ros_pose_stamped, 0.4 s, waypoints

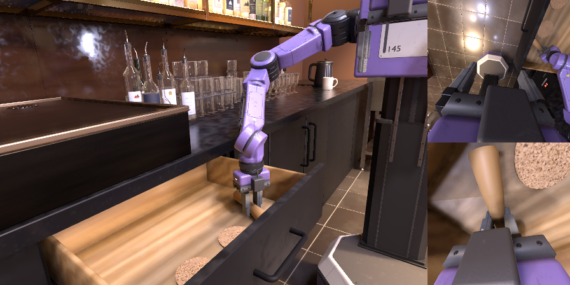R 531 -321 655, 0 0 -100, 87 -50 0, 26. L 538 -11 1054, 0 0 -100, 0 -100 0, 94. Camera 1139 52 1071, -74 -61 -28, -63 78 -5
right_pose: {position: {x: 0.5308, y: -0.3212, z: 0.6553}, orientation: {x: 0.866, y: 0.500, z: -0.002, w: 0.000}}
right_gripper: {position: 0.0256}
left_pose: {position: {x: 0.5378, y: -0.0110, z: 1.0537}, orientation: {x: -1.000, y: 0.000, z: 0.000, w: 0.000}}
left_gripper: {position: 0.0940}

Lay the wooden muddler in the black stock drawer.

right_pose: {position: {x: 0.5304, y: -0.3220, z: 0.6514}, orientation: {x: 0.867, y: 0.498, z: 0.000, w: 0.000}}
right_gripper: {position: 0.0526}
left_pose: {position: {x: 0.5376, y: -0.0106, z: 1.0537}, orientation: {x: -1.000, y: 0.001, z: 0.000, w: 0.000}}
